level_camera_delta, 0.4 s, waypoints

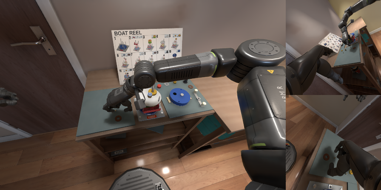R -90 403 247, 0 100 0, -100 0 -7, 25, tips 16 18 107, 17 74 108, 6 43 74, -10 40 66, -21 39 60. L -405 275 146, 40 87 31, -68 50 -53, 96, tips 15 12 123, 21 -106 124, 4 -106 125, -13 -107 122, -28 -104 102. Base. Head -13 40. Camera 461, 3 76 65, 100 -4 0

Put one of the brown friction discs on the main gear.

R488553494496506500499t500500500m500500500r500500500l500500500 L501500500500500500500 E499500
